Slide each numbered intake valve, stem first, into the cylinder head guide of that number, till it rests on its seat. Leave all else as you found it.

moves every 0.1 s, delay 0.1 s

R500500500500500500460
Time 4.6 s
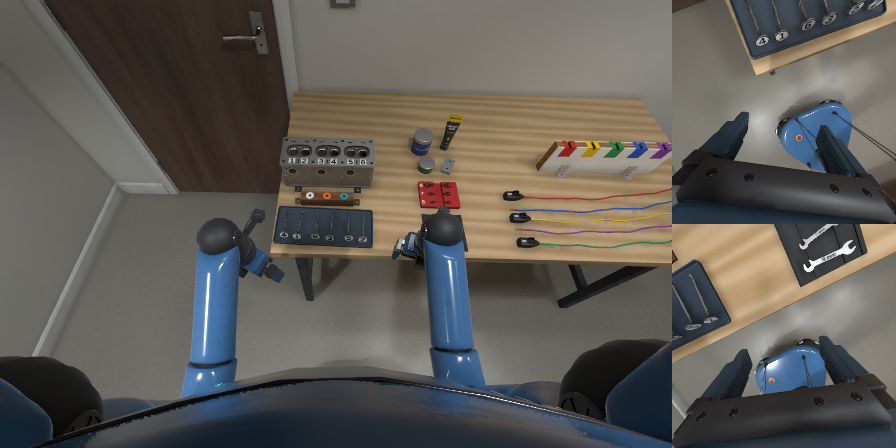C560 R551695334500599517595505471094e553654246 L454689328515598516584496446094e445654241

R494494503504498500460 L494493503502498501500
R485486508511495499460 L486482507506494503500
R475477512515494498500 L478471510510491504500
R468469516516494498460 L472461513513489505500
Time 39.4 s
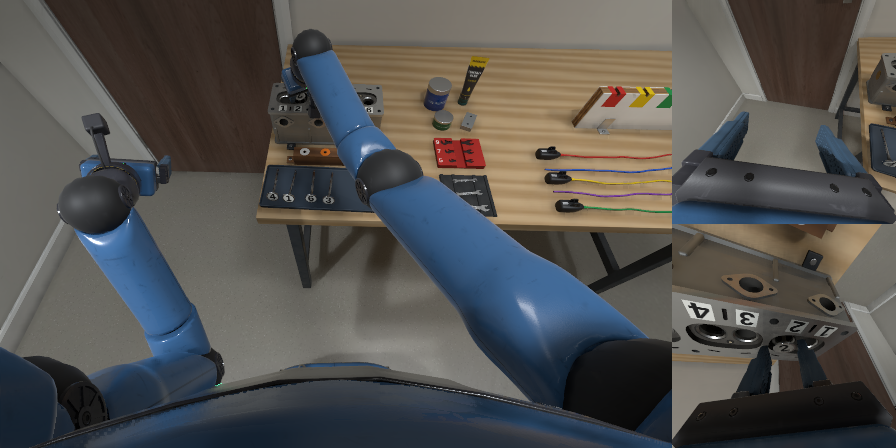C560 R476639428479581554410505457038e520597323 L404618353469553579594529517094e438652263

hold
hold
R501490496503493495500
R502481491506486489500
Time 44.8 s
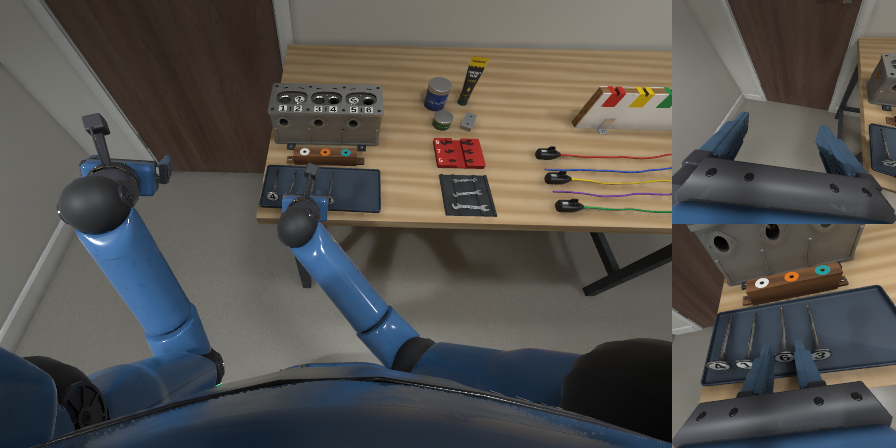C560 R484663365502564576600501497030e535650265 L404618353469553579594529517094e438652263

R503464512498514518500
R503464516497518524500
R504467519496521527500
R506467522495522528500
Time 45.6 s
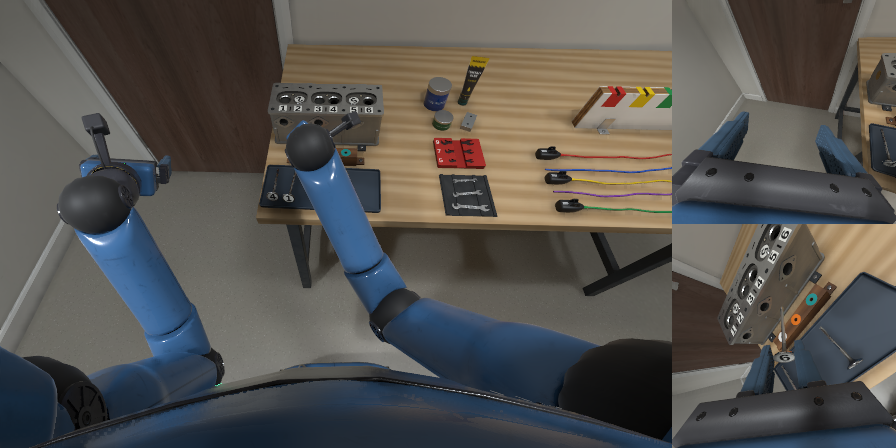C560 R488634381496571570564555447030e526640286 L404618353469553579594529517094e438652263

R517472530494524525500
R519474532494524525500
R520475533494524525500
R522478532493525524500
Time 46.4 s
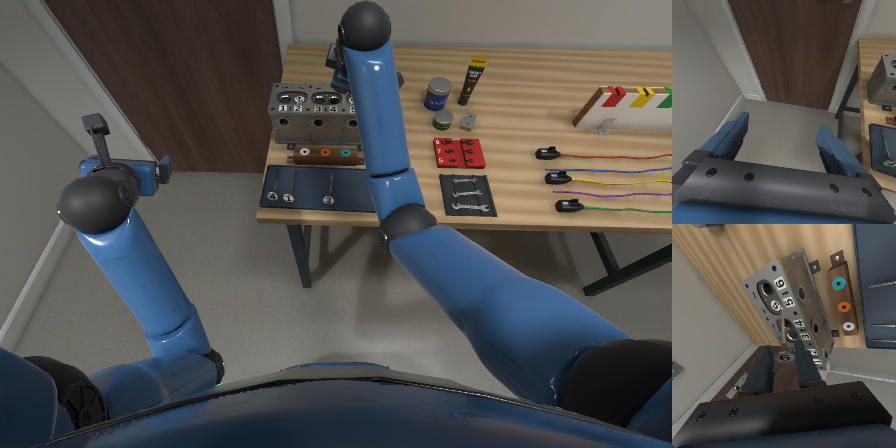C560 R505614409488580559463552423030e531618315 L404618353469553579594529517094e438652262

R525496527492527522500
R524501524491527522500
R523505521491526520500
R519510516492522516500
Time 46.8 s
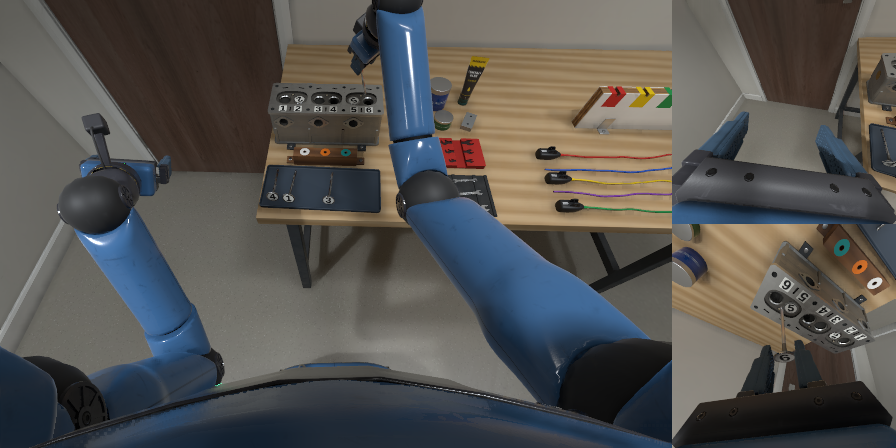C560 R516612421484583554422523442030e538608324 L404618353469553579594529517094e438652262

R514513511495516512500
R507509505498509506500
hold
R500499499500500500500
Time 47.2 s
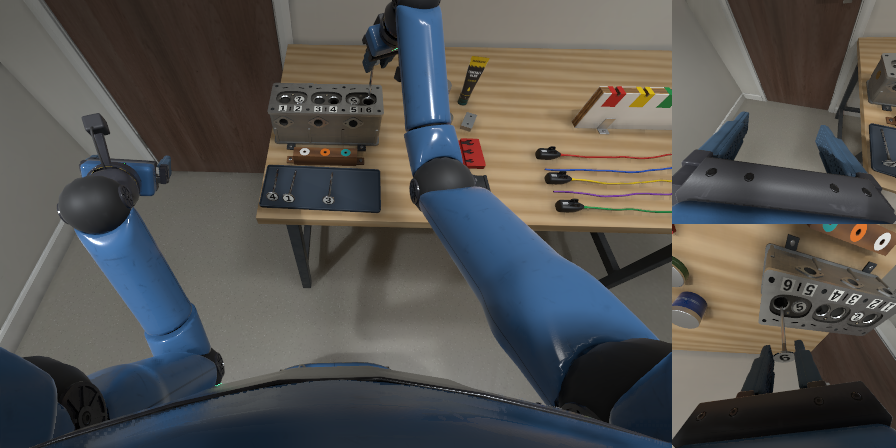C560 R522617426482584551407502463030e542605326 L404618353469553579594529517094e438652262

hold
R500502500
R500516501500500499500
R499529502501500498500
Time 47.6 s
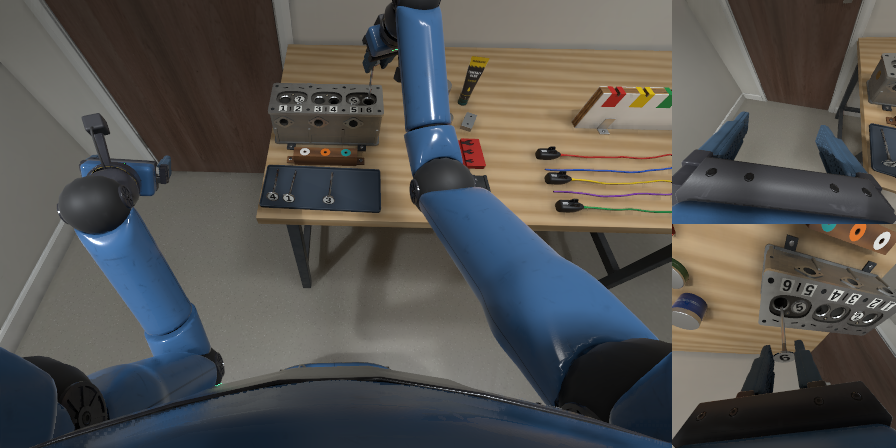C560 R522617426482584551407502463030e542605326 L404618353469553579594529517094e438652263

R499526501
R499515500
R500505499
hold
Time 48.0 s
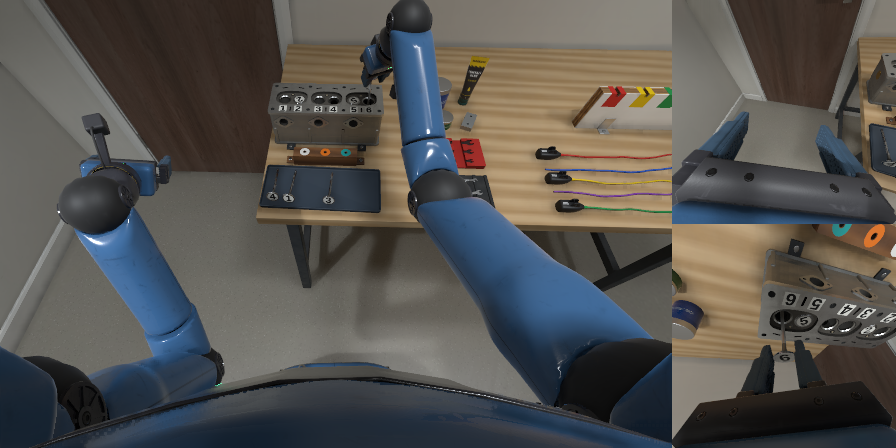C560 R522627426483584552407504463030e542609323 L404618353469553579594529517094e438652262

hold
hold
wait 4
R499499500
hold
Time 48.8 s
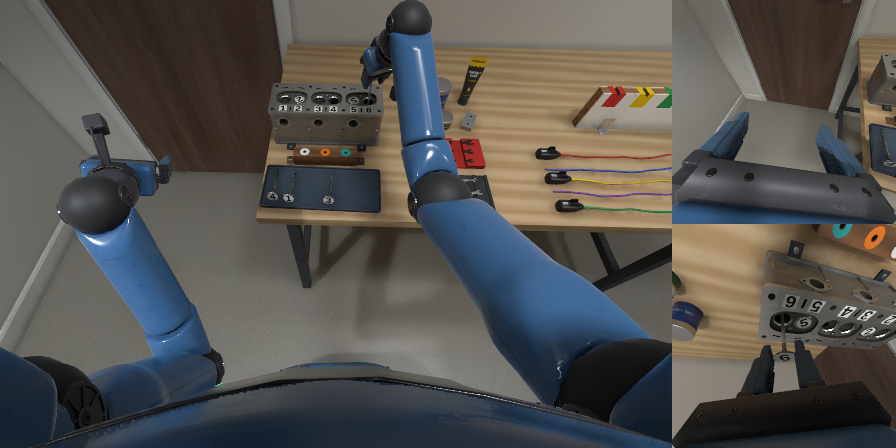C560 R522628426483584552407504463030e542610323 L404618353469553579594529517094e438652263

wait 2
R501500499
R501501499
R500502500
R500503500
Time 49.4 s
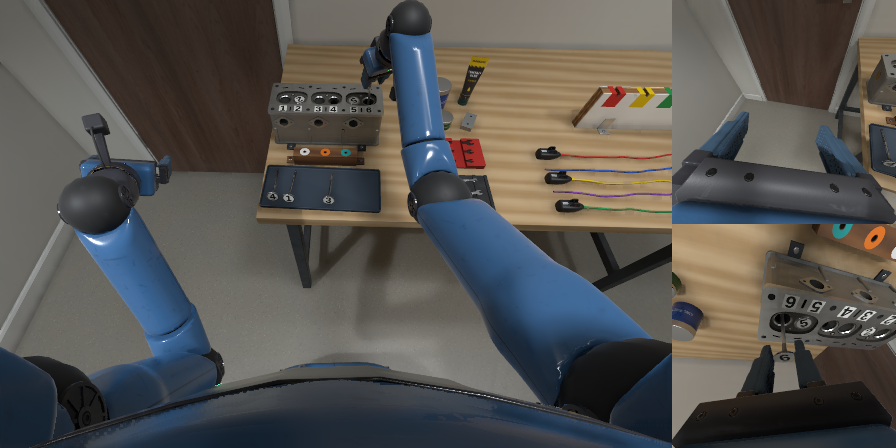C560 R522628426483584552407504463030e542610323 L404618353469553579594529517094e438652263

R500503500
R500503500
hold
hold
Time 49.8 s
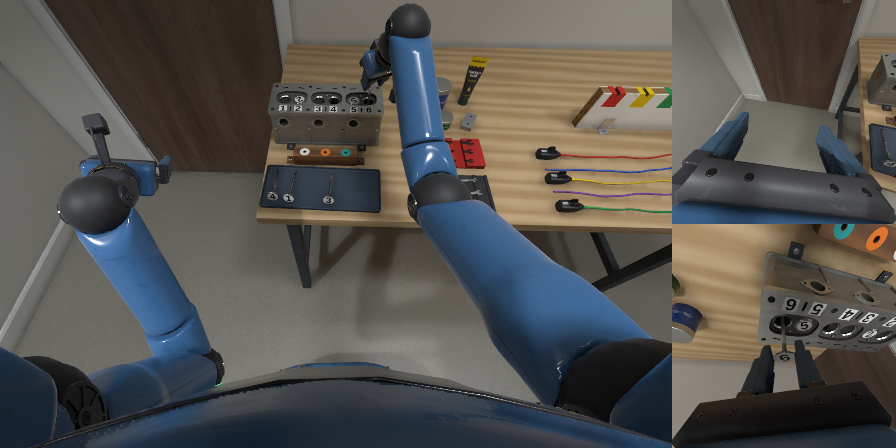C560 R522630426483584552407504463030e542610323 L404618353469553579594529517094e438652263

hold
R500503499
R500506499
R500508499
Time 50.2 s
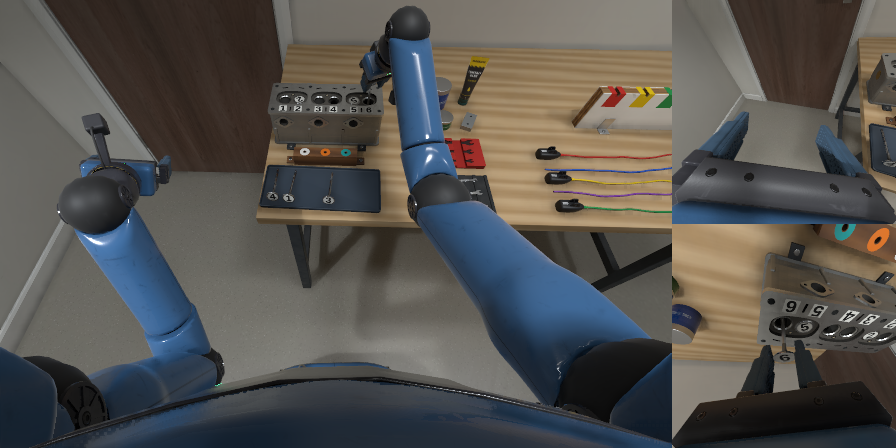C560 R522631426483584552407504463030e542611323 L404618353469553579594529517094e438652263

R500509500
R500510499
R500512500
R500514500499500499500
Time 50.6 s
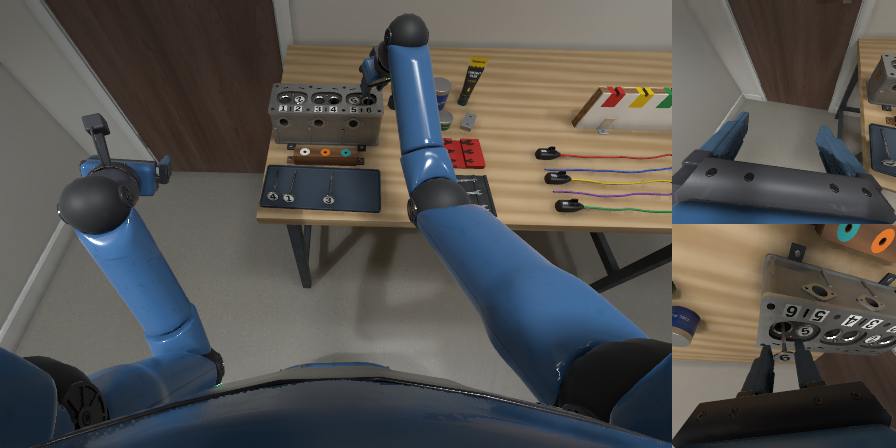C560 R522633427483583553407504463030e542612322 L404618353469553579594529517094e438652263

R500514500
R500511499
R500509499
R500505499
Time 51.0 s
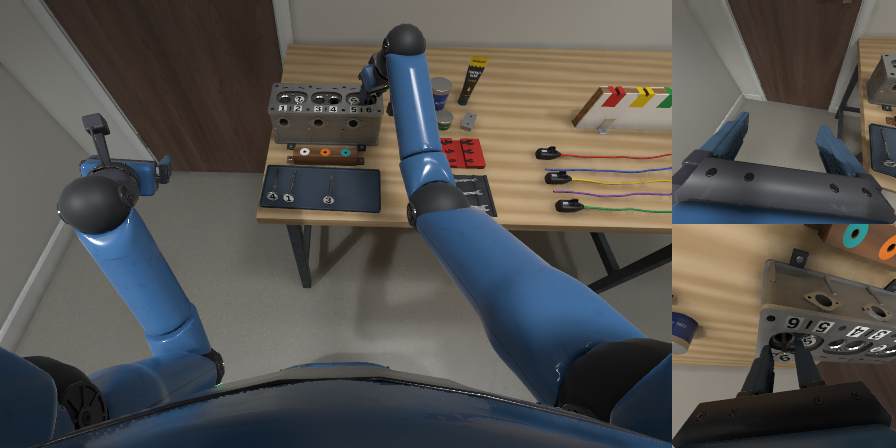C560 R522638426483584552407505463030e542614321 L404618353469553579594529517094e438652262

hold
R500502499
hold
R500502499499500500510
R500502499499500500508
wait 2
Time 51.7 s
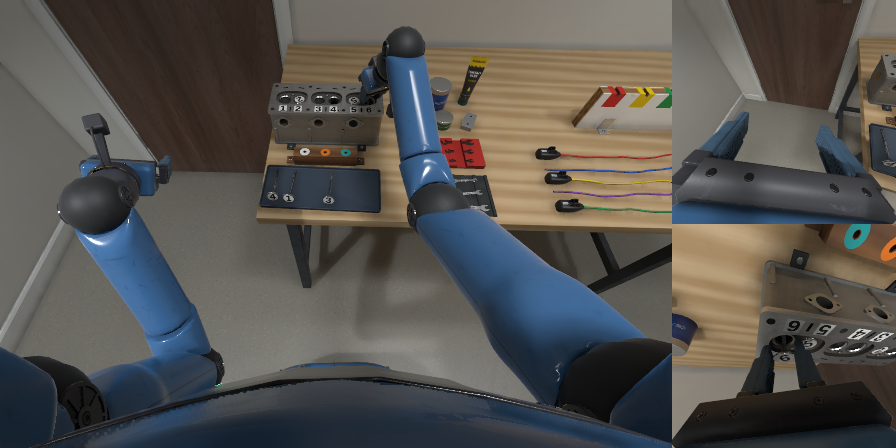C560 R522639426484584552407505463030e542614321 L404618353469553579594529517094e438652263

hold
hold
hold
hold
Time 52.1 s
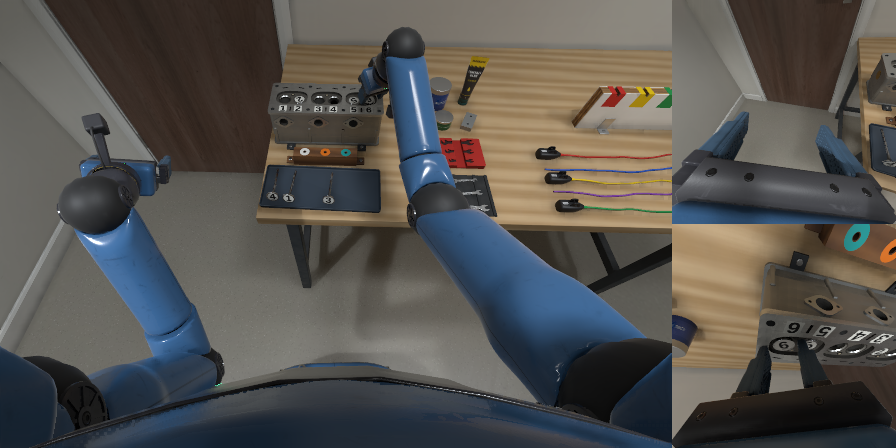C560 R522639426484584552407505463038e542614320 L404618353469553579594529517094e438652263

hold
R497490492502494495500
R494481484505486490500
R491482478507480484500
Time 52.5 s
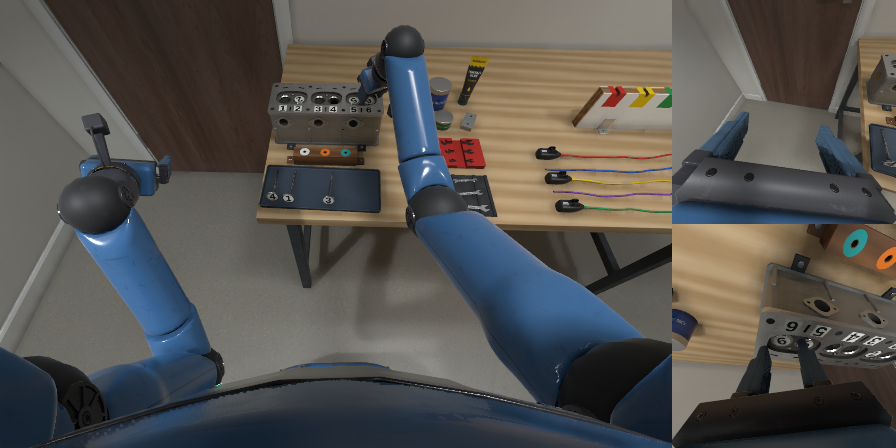C560 R521636424484584552410510457038e542615320 L404618353469553579594529517094e438652262

R490487474509475480500
R489492471509473478500
R488497469508473477500
R487501467508474477500
